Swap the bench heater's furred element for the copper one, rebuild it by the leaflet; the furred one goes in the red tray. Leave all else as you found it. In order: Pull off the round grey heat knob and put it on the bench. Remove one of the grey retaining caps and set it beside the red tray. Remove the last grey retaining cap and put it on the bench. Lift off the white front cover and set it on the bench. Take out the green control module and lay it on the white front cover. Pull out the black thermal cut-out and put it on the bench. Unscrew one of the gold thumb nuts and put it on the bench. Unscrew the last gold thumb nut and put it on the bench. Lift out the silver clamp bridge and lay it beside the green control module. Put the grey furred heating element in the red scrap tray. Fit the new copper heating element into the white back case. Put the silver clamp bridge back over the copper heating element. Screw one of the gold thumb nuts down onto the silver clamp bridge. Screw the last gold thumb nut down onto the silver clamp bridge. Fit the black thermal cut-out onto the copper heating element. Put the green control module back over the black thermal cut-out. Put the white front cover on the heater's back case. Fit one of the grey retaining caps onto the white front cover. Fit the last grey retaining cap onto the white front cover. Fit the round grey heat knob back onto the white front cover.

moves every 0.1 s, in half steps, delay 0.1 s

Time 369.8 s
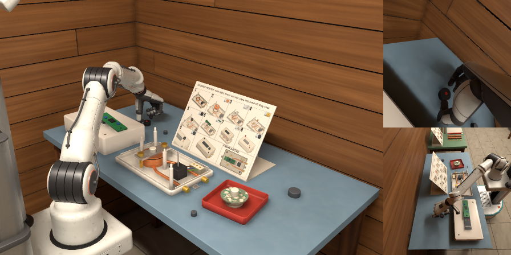C524 R449691699499600500552500585030t523531656i523602657m509562605r486557594l470555585e425600568

R500508497
R500508497
R500508497
R500506497
R500508497
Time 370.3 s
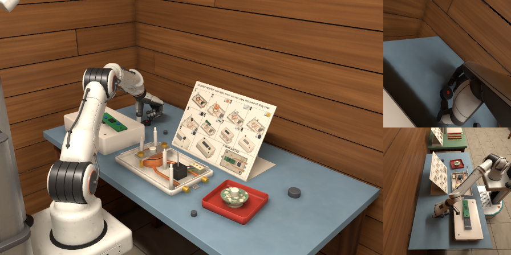C524 R449694699499600500552500585030t523531656i523602657m509562605r486557594l470555585e425601569

R500508497
R500508497
R500508497
R500498497t500503499i500497500
R500496497t500505499i500495500
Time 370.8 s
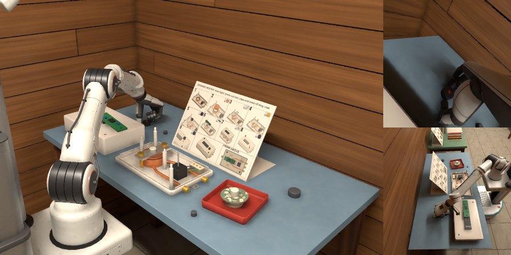C524 R449695699499600500552500585029t523531656i523601656m509562605r486557594l470555585e425602569

hold
Rt501504499i501495500
Rt501505500i501495500
Ri501495500
Rt499500500i500499500
